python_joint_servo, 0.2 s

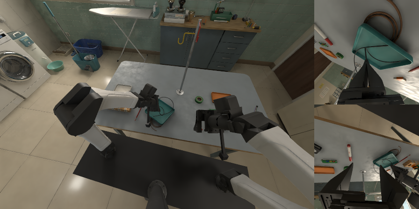R joints 31 -24 125 50 88 17, 260 -162 176, 39 26 -88, -28 95 16, 75. L joints 27 5 132 5 83 39, 373 87 76, 49 -38 -78, -4 89 -46, 1. Camera 22 17 694, 54 13 -83, 24 -97 0
right.servo_j([0.534, -0.415, 2.189, 0.879, 1.544, 0.290])
right.gripper.move(0.075)
left.servo_j([0.470, 0.088, 2.298, 0.092, 1.450, 0.677])
left.gripper.move(0.001)

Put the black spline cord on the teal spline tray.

left.servo_j([0.447, 0.086, 2.395, 0.003, 1.440, 0.944])
left.gripper.move(0.000)
